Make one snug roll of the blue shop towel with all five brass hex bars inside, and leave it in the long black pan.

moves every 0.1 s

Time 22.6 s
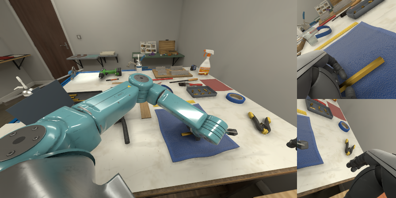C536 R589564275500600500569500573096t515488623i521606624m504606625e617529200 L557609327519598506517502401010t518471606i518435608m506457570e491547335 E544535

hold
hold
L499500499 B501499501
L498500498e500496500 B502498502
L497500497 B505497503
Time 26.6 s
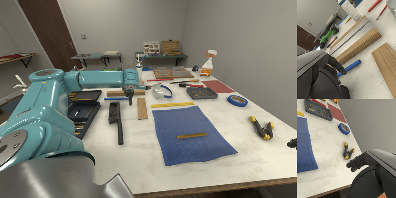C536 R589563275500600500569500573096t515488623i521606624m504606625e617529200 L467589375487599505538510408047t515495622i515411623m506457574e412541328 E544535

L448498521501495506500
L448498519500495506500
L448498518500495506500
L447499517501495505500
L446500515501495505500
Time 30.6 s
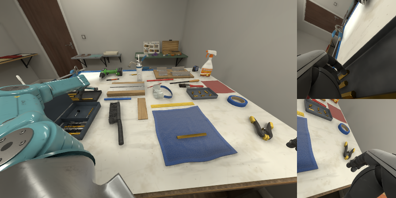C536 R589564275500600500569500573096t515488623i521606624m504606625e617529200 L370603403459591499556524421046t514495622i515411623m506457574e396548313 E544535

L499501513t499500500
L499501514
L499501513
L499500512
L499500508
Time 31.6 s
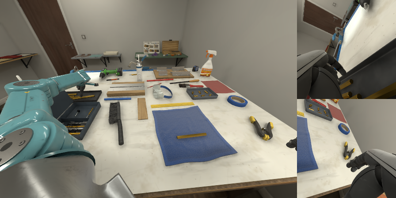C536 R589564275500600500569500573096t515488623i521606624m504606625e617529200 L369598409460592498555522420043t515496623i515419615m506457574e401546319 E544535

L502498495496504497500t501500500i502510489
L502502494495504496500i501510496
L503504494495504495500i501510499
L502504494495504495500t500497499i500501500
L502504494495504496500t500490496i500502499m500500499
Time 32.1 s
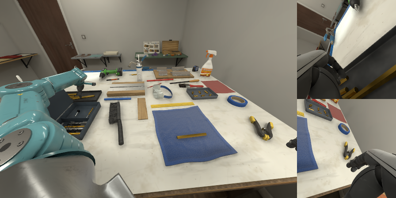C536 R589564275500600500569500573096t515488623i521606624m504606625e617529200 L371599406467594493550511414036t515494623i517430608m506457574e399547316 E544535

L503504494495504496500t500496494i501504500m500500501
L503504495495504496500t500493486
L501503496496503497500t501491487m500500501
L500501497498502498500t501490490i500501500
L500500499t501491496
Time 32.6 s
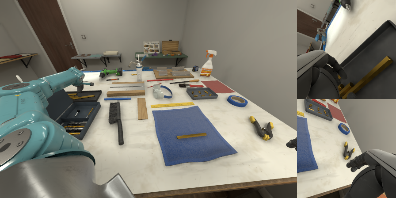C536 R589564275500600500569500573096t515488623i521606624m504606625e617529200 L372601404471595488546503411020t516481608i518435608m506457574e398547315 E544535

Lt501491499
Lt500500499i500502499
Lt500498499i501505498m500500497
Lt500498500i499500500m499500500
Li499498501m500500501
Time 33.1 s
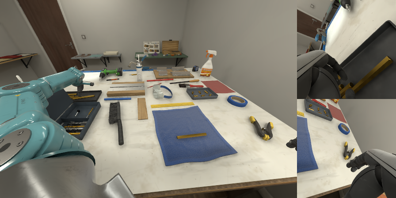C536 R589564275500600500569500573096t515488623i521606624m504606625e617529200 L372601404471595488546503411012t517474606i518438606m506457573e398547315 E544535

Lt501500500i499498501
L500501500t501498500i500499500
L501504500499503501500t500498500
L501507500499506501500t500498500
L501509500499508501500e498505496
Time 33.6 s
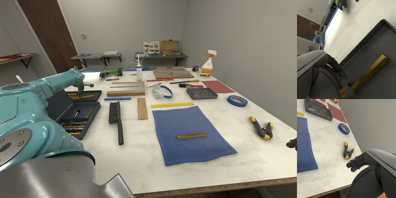C536 R589564275500600500569500573096t515488623i521606624m504606625e617529200 L372603404470595489541502409011t518471606i518435607m506457575e398547315 E544535

L501510500499508501500
L502510501500508501500
L502510500500507502500
L500509500500505501500
L500509500
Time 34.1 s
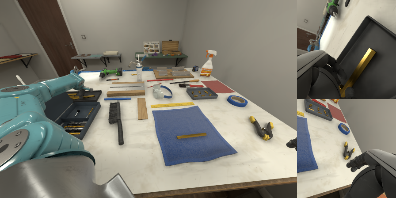C536 R589564275500600500569500573096t515488623i521606624m504606625e617529200 L373607404466594492530503405011t518471606i518435607m506457575e396549313 E544535

L500509500
L500509500
hold
hold
Lt500496501i500504501
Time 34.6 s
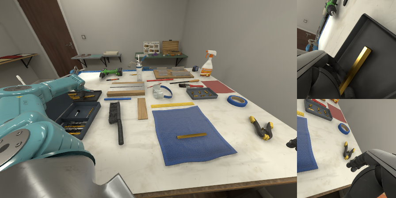C536 R589564275500600500569500573096t515488623i521606624m504606625e617529200 L373610404467594493529503404010t517471606i518435607m506457575e397549314 E544535

hold
Lt501496501i501504501
Li500505500
Lt501498500
Lt501498500i500499500
Lt501500499i500502499m500500499
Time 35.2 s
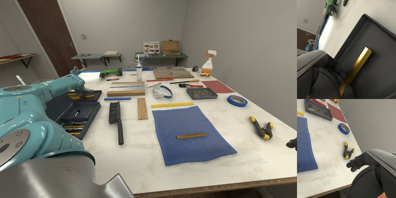C536 R589564275500600500569500573096t515488623i521606624m504606625e617529200 L373610404467594493529503404004t517466606i518440607m506457575e397549314 E544535

Lt501497498i501505498m500500497
Lt501494497i501508497
Lm500500497
Lt501493498i501507498m500500497
Lm500500497
Lm500500497
Li501507497m500500497
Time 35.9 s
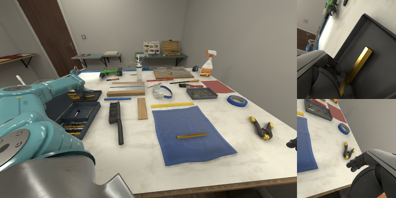C536 R589564275500600500569500573096t515488623i521606624m504606625e617529200 L373610404467594493529503404002t517466605i518441607m507456568e397549314 E544535

hold
Lm500500497
hold
L500500500m500500497
L499496500
L500487500
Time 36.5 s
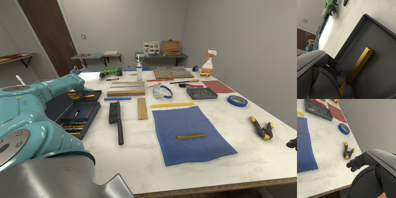C536 R589564275500600500569500573096t515488623i521606624m504606625e617529200 L373610404467594492529503404002t517466606i518442607m507456564e397548313 E544535

L501476499t501496498i501505498m500499499
L507467497t501498499i501503499
L515461494499500499500
L524458491t500496498i500504498
L531458489499500498500e497501495
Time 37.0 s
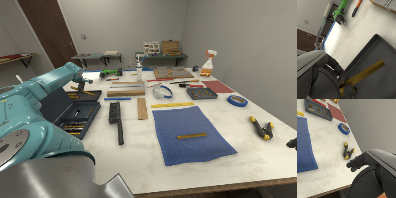C536 R589564275500600500569500573096t515488623i521606624m504606625e617529200 L380590401468594492529502404002t518466606i518442608m507455563e394548310 E544535

L539464488498500497500t500495497i501505497e499501498
L546475488498500495500t500494497i501506497e502500503
L552486489497500495500t500493496i501507496e504499505
L555494490497501495500
L557498490497501494500t501491496i502509495
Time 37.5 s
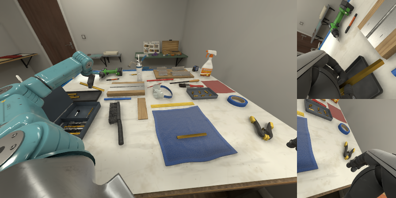C536 R589564275500600500569500573096t515488623i521606624m504606625e617529200 L403581396474596489528497404002t518466606i518442608m507455563e395548311 E544535

L557500490497500494500
L556500490497500494500
L555500491497501494500
L555500490498501494500
L555500487498500494500
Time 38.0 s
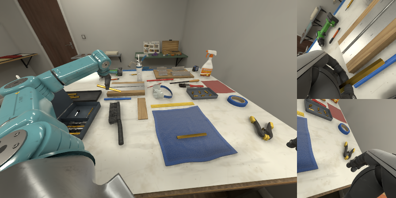C536 R589564275500600500569500573096t515488623i521606624m504606625e617529200 L433581391484598485527490404002t518466606i519442608m507455563e401544318 E544535

L554501485497500494500
L553502484497501494500
L552502482497501494500
L552502480498501494500
L551503479498500494500
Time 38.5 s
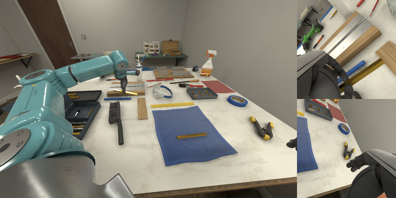C536 R589564275500600500569500573096t515488623i521606624m504606625e617529200 L464582380495598481524483404002t518466606i519442608m507455563e409541327 E544535

L550504477497500495500e520492515
L550505476497501495500e522491515
L550505475497501494500e524491515
L549505474497500494500
L548505474498500494500
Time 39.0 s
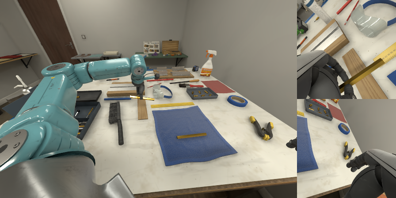C536 R589564275500600500569500573096t515488623i521606624m504606625e617529200 L491585367504597476522476405002t518466606i519442608m507455563e422537334 E544535

L547505473498501494500
L547506472498501494500
L547506471497501494500e532495510
L547506470497501494500e534495509
L546507470498500495500t500492496e536496508
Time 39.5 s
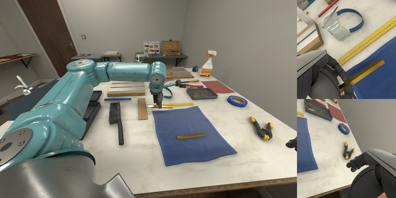C536 R589564275500600500569500573096t515488623i521606624m504606625e617529200 L516589352514595472518470406002t518466606i519442608m507455563e439535341 E544535

L545508470498500495500e538501507
L545507469497501494500e538500504
L545507468497501494500
L544505469498501494500
L542507470498500495500
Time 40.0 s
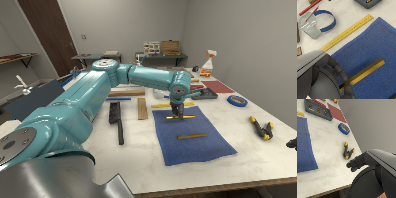C536 R589564275500600500569500573096t515488623i521606624m504606625e617529200 L538593337521593469514465407002t518466606i519442608m507455563e460536343 E544535

L536506475498500496500
L526504481499500496500
L515502489499500497500e512500498
L506501495e505498499
hold
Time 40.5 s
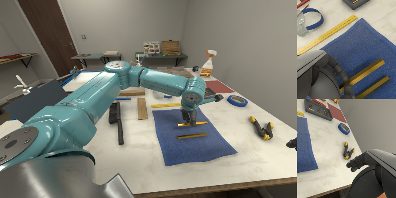C536 R589564275500600500569500573096t515488623i521606624m504606625e617529200 L551595328526591467512463408002t518466606i519442608m507455563e471537341 E544535

L500499500
hold
L499505500
L499516500500501499500
L499523500500501498500
L499524500
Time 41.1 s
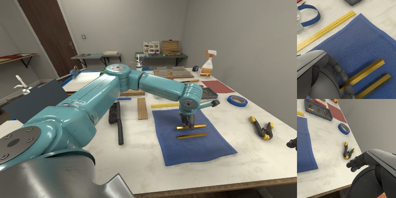C536 R589564275500600500569500573096t515488623i521606624m504606625e617529200 L551602328527590466511462408002t518465606i519442608m507455563e470540342 E544535

L499520500
L499515500
L500510499501500499500
L500507497
L501504494
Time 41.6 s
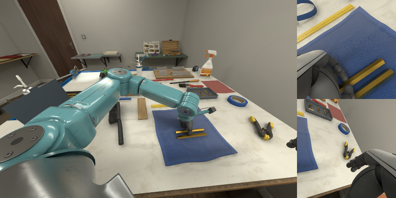C536 R589564275500600500569500573096t515488623i521606624m504606625e617529200 L550608328528590467510463408002t518465606i519442608m507455563e471544342 E544535

L501502492
L501500493
hold
L500501499i501508496m500500501
Lt500498498i500502498m500501505
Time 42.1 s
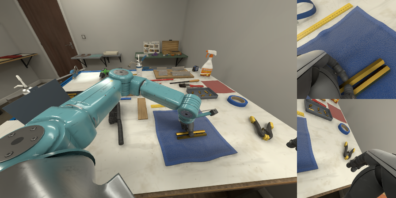C536 R589564275500600500569500573096t515488623i521606624m504606625e617529200 L551608326528590467510463408002t518465606i518442608m507456563e472545341 E544535

Lt500504501i499495499m500501506
Lt500506501i499493500m500502508
Lt500506501i499493500m500500506
Lt500505500i499494501m500500505
Li499495501
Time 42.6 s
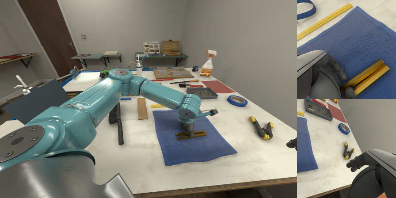C536 R589564275500600500569500573096t515488623i521606624m504606625e617529200 L551608326528590467510463408011t518472607i518436607m507457573e472545342 E544535

Lt500501500i499496501
Lt500499500
hold
hold
L499494500e500493500
L499486501i500498502
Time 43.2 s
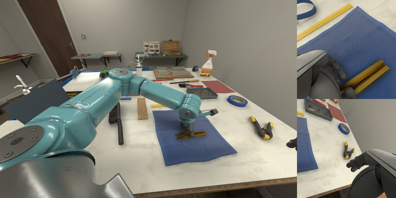C536 R589564275500600500569500573096t515488623i521606624m504606625e617529200 L551607325528590467510463408012t518472606i517433608m507457574e472544342 E544535

L497478503499500501500i500500501
L491474505499499501500t500504500i500498500
L479479511500499502500t499509500i499493499
L467486518500498504500t498514503i498487501
L458491523500498505500t498512504i498489503
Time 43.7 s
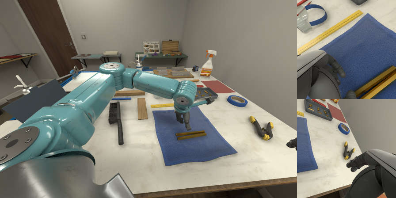C536 R589564275500600500569500573096t515488623i521606624m504606625e617529200 L544598329526591467512463408020t517478607i517428608m507457574e463539343 E544535

L454492525500498505500e458493500
L453492525500497505500
L453491526500497506500
L453492526500498506500
L453492526500498505500
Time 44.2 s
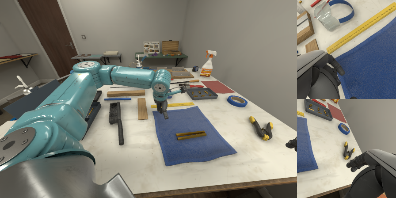C536 R589564275500600500569500573096t515488623i521606624m504606625e617529200 L517593344519593468521465409034t516487610i515419611m507457574e440537341 E544535

L453492525500497505500
L452492525500497506500
L453492525500498506500
L453493525500498506500
L452493524500497506500
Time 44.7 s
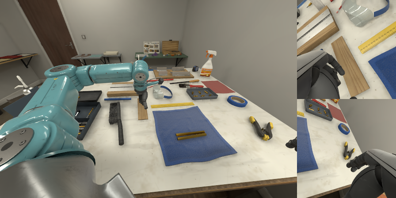C536 R589564275500600500569500573096t515488623i521606624m504606625e617529200 L492589357511594468528467410034t516487610i515419611m507457574e421539334 E544535

L451494523500497506500
L451494523500497505500
L451494523500497505500
L451495521500498506500
L450496521500498506500
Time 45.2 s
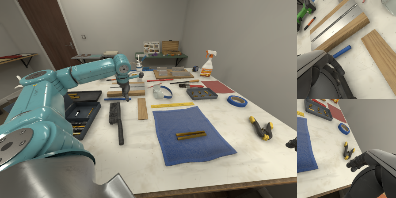C536 R589564275500600500569500573096t515488623i521606624m504606625e617529200 L465586368504595468536469412034t516487610i515419611m507457574e408542326 E544535

L450496520501497506500
L449497519501497506500e486506488
L449498518500497506500e488507489
L449498518500497506500e490507490
Re499501501 L449498517500498506500e491505491
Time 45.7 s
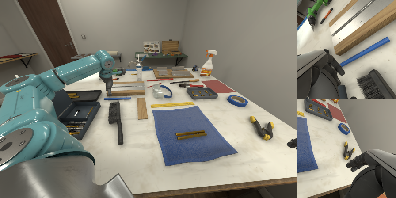C536 R589563275500600500569500573096t515488623i521606624m504606625e616529200 L437583378496595468543473414034t516487610i515419611m507457574e401543319 E544535

L449499516500498506500
L448500515501497506500
L448500515501497506500
L448500515500497506500
L448500515500498507500
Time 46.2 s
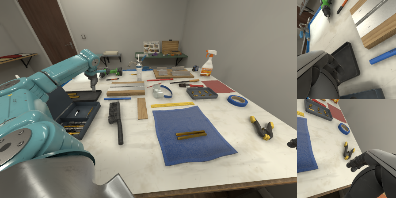C536 R589563275500600500569500573096t515488623i521606624m504606625e617529200 L409583386488594467550477416034t516487610i515419611m507457574e398544315 E544535

L448501515500498507500
L448502515501497506500
L450507516501498505500
L451513517501498505500
L455519517500498504500
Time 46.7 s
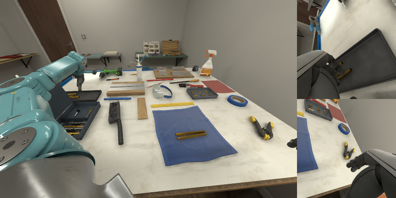C536 R589563275500600500569500573096t515488623i521606624m504606625e617529200 L384585393481592466555481418034t516487610i515419611m507457574e400543318 E544535

L461522516500499503500
L471519513501500503500
L481514509
L491507506
L497503503
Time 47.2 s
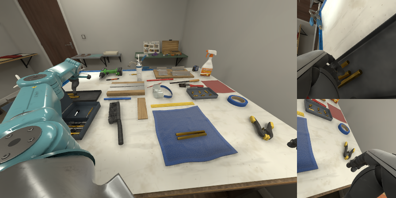C536 R589563275500600500569500573096t515488623i521606624m504606625e617529200 L367594399478591466557484419034t516487610i515419611m507457574e408543325 E544535

hold
hold
L500509499501499501500
L500518497
L500522496501499500500
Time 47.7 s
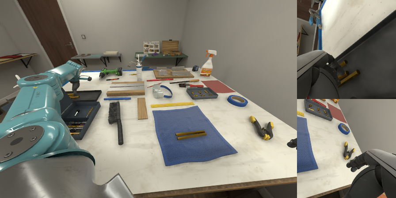C536 R589563275500600500569500573096t515488623i521606624m504606625e617529200 L367598399477592467558485420034t516487610i515419611m507457574e406544324 E544535

L500519497501499500500
L500514499
L500509500
hold
hold
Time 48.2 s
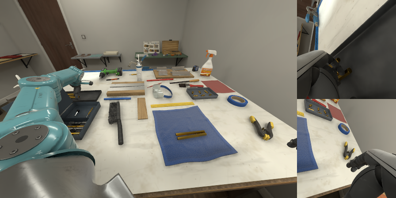C536 R589563275500600500569500573096t515488623i521606624m504606625e617529200 L367604398477592468559486420034t516487610i515420611m507457574e406545324 E544535

hold
L508502501500503500500
L515502502500505499500
L518502503500506499500i500499501
L518502504499507499500
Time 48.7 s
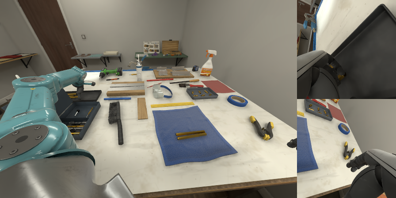C536 R589563275500600500569500573096t515488623i521606624m504606625e617529200 L373605399475592470553487416035t516487610i515419611m507457574e404545322 E544535

L517500503500507499500
L518499503500506499500i500501500
L517499503500506499500
L518500504500506499500
L517500503500506499500
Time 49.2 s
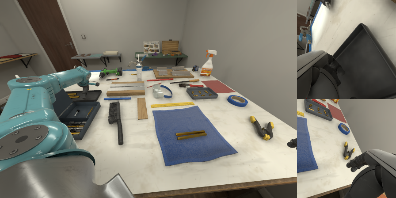C536 R589563275500600500569500573096t515488623i521606624m504606625e617529200 L381605401473592472544486411034t516487610i515419611m507457574e403544321 E544535

L517500503500506499500
L517500503501507499500
L517500503501507499500
L516500503500506499500
L515499503500505499500t500497497i501502496
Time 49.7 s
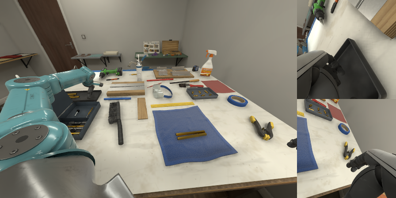C536 R589563275500600500569500573096t515488623i521606624m504606625e617529200 L390605403472593477532486406034t516487610i515420611m507457574e402544320 E544535

L510494502500504500500t501492496i501508496
L503489501t502489496i502511497
L491489502502501501500t501489498i501510499
L482493503505502501500t501491500i501505500
L477497504506503501500i501505500
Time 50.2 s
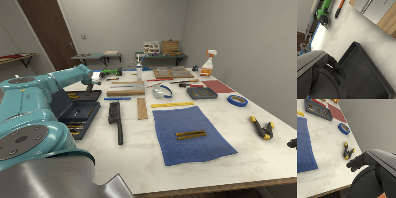C536 R589563275500600500569500573096t515488623i521606624m504606625e617529200 L387600404469594482527491404014t517473607i517432608m507457574e401543318 E544535

L475499504506503501500t499505500i500502500
L474499504506502502500t500504499i500502500
L475499504506502502500t500500499i500501500
L477500504505502501500
L481500504504502501500t500496500
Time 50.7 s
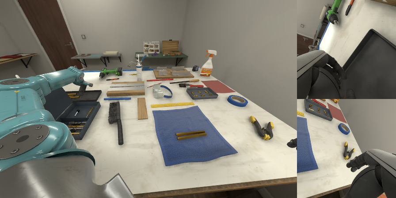C536 R589563275500600500569500573096t515488623i521606624m504606625e617529200 L375600407467594492524500403013t517474606i517434608m507457574e398543315 E544535

L489500502t500499499i500503499
Lt501496499i501506498m500500498
Lt501500500i500501500m500499500
L500500500501500500500t500499501i499498501
hold
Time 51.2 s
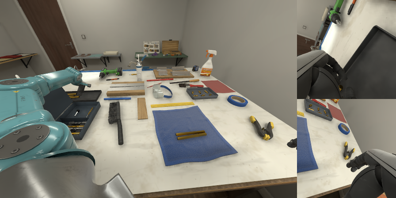C536 R589563275500600500569500573096t515488623i521606624m504606625e617529200 L373600407466594495523503403010t518471606i518436607m507456574e398543315 E544535

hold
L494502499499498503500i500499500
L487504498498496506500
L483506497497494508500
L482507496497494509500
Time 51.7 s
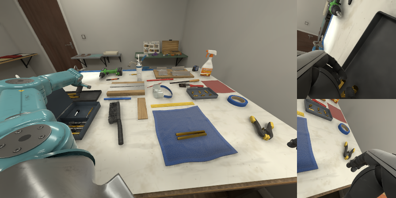C536 R589563275500600500569500573096t515488623i521606624m504606625e617529200 L367602406459590489529502404011t517471606i518435608m507456574e399543317 E544535

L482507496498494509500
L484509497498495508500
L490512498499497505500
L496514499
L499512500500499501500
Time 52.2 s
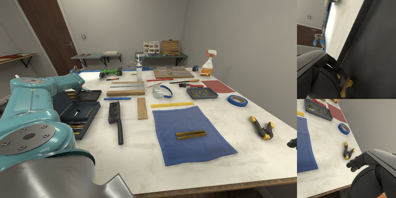C536 R589563275500600500569500573096t515488623i521606624m504606625e617529200 L361608405451586485535503406011t517471606i518435608m507456574e402545320 E544535

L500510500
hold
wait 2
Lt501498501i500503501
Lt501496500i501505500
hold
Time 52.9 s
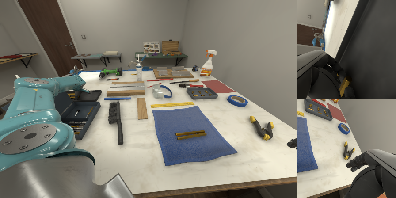C536 R589563275500600500569500573096t515488623i521606624m504606625e616529200 L361609405451586484535503406008t517469606i518437608m507456574e403545321 E544535

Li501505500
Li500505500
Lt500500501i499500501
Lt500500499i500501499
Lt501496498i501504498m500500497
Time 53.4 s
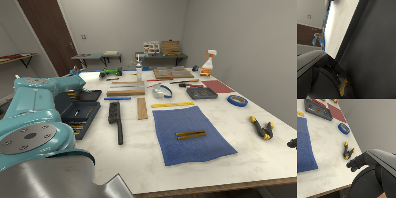C536 R589563275500600500569500573096t515488623i521606624m504606625e616529200 L361609405451586484535503406004t517467606i518440607m507456574e403545321 E544535

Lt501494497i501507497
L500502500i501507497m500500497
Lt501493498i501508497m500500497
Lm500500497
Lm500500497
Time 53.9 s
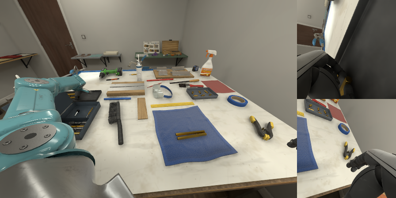C536 R589563275500600500569500573096t515488623i521606624m504606625e617529200 L361609405451586485535503406003t517466605i518440607m507456569e403545321 E544535

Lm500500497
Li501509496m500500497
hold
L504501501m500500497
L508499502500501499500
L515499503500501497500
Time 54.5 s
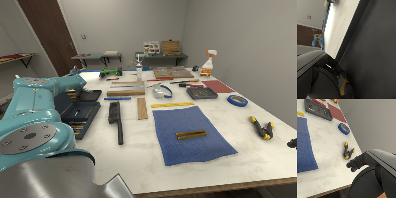C536 R589563275500600500569500573096t515488623i521606624m504606625e617529200 L363609405451586485534503406002t518466606i518441608m507456564e403545321 E544535

L519500504501501497500t501494498i502507497m500499499
L522500505501501497500t500497499i501504498
L522500505501502497500t500498499
L522500505501502496500
L522500505501501496500
